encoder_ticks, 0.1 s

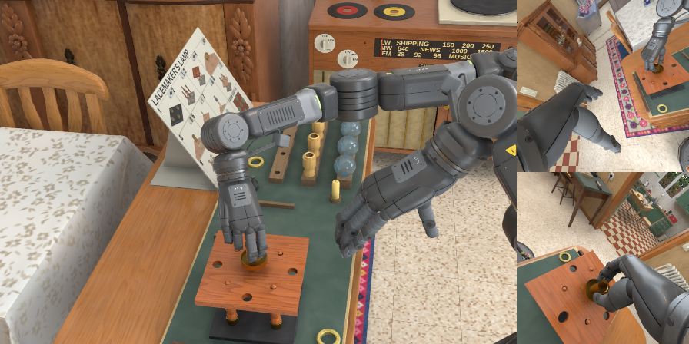R joints 86 6 -74 41 110 -82 -68, 566 16 194, 0 0 -100, -20 98 0, 21, tips 15 27 124, 23 63 125, 6 63 125, -10 40 61, -21 40 55. L joints 115 59 -67 117 90 -104 57, 380 246 432, 0 0 -100, -100 0 0, 96, tips 15 12 123, 21 -106 124, 4 -106 125, -13 -107 122, -28 -104 102. Torso joints 368. Base. Camera 545 818 994, 0 -79 -61, -100 4 -6
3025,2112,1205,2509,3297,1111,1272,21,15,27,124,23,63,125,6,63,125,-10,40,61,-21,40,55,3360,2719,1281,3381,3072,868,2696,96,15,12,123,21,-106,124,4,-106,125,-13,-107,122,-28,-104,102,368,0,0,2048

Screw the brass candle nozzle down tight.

3024,2137,1188,2557,3297,1153,1336,6,16,37,122,23,58,123,6,57,123,-10,40,58,-21,40,53,3359,2720,1281,3382,3072,869,2697,96,15,12,123,21,-106,124,4,-106,125,-13,-107,122,-28,-104,102,368,0,0,2048
